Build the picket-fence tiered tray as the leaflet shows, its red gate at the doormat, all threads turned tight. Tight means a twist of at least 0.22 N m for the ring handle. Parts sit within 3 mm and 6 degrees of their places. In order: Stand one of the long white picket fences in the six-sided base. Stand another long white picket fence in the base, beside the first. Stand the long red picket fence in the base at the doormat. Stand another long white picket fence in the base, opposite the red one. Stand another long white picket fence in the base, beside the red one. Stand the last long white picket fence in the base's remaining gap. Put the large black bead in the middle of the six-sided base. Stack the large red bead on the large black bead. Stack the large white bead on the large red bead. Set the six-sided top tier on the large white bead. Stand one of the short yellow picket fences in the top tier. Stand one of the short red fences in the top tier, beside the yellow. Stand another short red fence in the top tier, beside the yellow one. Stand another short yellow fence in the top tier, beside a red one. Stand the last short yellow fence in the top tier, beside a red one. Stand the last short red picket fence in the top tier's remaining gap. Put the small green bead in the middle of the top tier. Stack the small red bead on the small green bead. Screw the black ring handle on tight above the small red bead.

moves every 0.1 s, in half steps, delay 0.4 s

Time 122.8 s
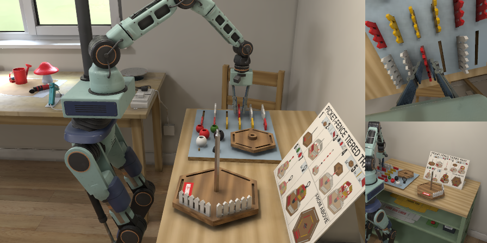C524 R560663639499600500400499509024e498536614

hold
hold
hold
hold
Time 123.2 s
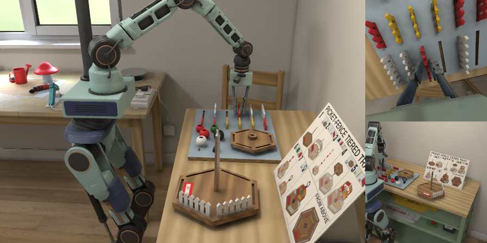C524 R560663639500600500400500509023e498536614

hold
hold
R500478500e495486490
R498456498
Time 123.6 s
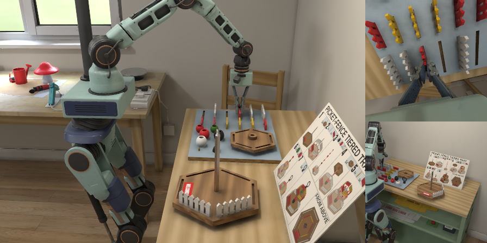C524 R560663639500600500400500509006e498536614

R491430483
R480418467
R468424442
R457446423
R451472413498502502500
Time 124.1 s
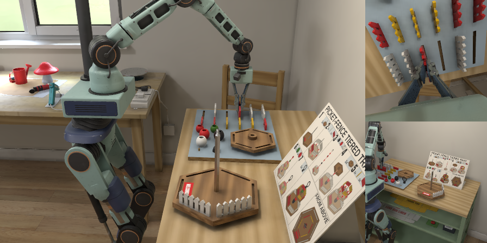C524 R560658638500600500400500509006e497533612

R448486408
R448496406
R448500404
R448502406498502500500
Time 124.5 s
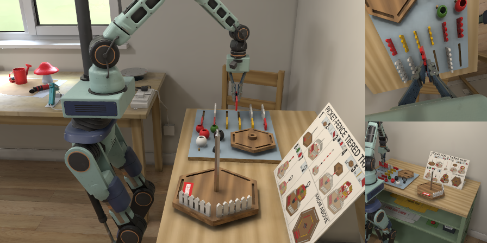C524 R554643627500600500400500509006e488519605

R448502408
R448502408
R448502406498500502500e473482456
R448502404
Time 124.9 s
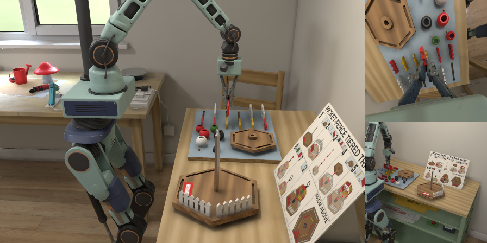C524 R542642607500600500400500510006e480511596

R448502406
R448502406498502502500
R448500406
R446502404
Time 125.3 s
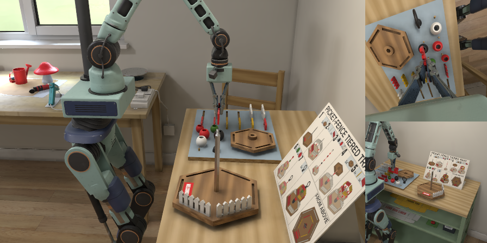C524 R531642587500600499401500511006e473506587

R448502404
R448502406498502500500
R448502404
R450502403
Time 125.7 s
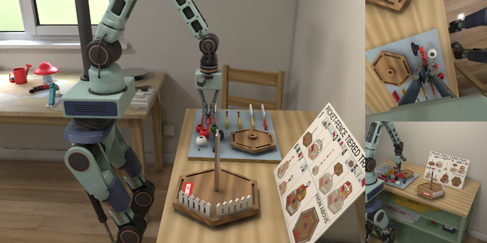C524 R519642566500600499401500511006e467503578

R454502403498500502500
R458502401
R462500401
R468502398498502500500e489514451
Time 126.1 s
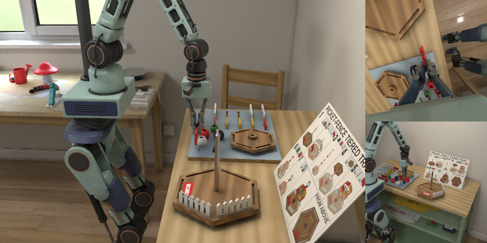C524 R508643546500600498401500512006e462502570

R477502394496502500500e493518447
R485504395
R493506397
R496518410
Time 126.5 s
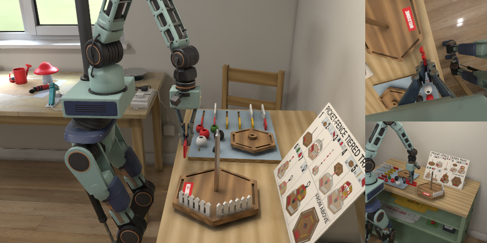C524 R498643525499600498401499512006e459503561

R497526426
R497532454
R498534474
R501528490
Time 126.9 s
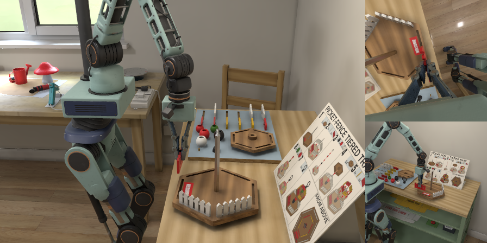C524 R494644502499600497401500513006e459508549

R502520498
R500510502
R500504500
hold
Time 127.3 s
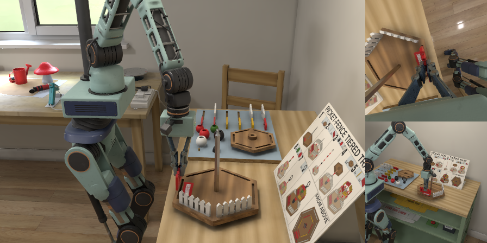C524 R493651490499600497401499513006e461515540

R500502500
hold
hold
hold
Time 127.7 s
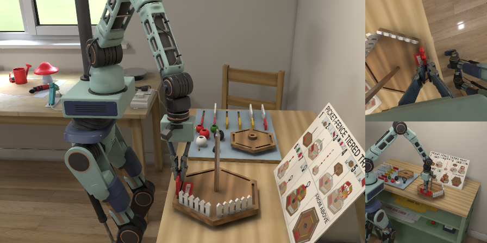C524 R494654490499600497401500513006e462516539

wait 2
R502504502
R502508502
R502512502500502500500
R500512500
R500508502
R500504504
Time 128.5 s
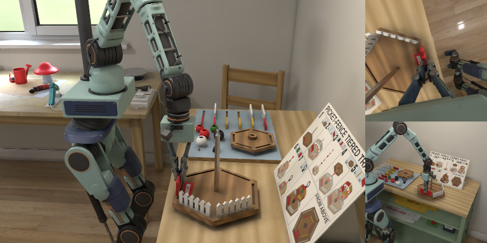C524 R494654490499600497401500513006e463517539

R500504504
R500508500504500498500
R500510498506500498500
R500510498506500498500
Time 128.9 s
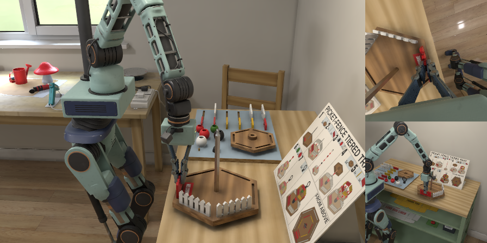C524 R494657491499600497401500514006e464518538

R500506498502500500518
hold
R500500500500500500500
hold
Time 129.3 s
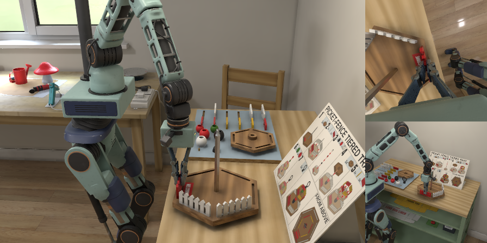C524 R494658491500600500401500514006e463519536

hold
hold
hold
hold
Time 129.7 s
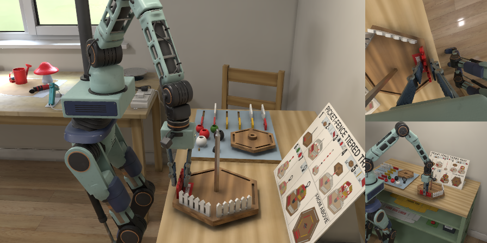C524 R494659491500600500401500514024e463520535

hold
hold
R498500500
hold
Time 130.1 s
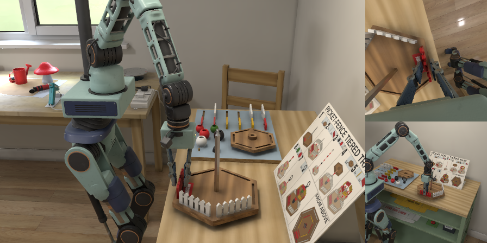C524 R494659491500600500401500514024e463520535

hold
hold
R500480500
R502458504
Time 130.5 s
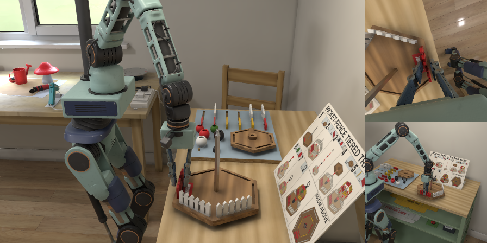C524 R494659491500600500401500514024e463520535

R513442521
R527440544
R544454567500498500500
R555474584
R558492590
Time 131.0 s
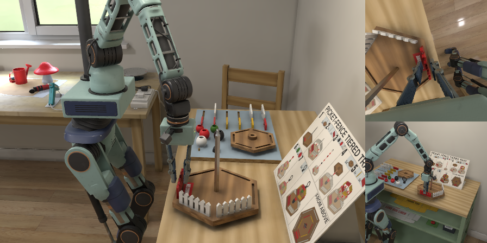C524 R494654491500600500401500514024e462517537

R560498594
R558502592e522496535
R558500590502498500500
R556502590
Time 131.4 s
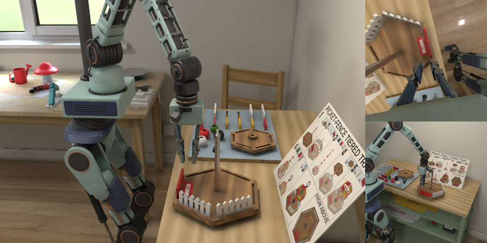C524 R502644504500600500401500513024e462510549

R558502592
R558502594
R556502592
R558502592500498500500
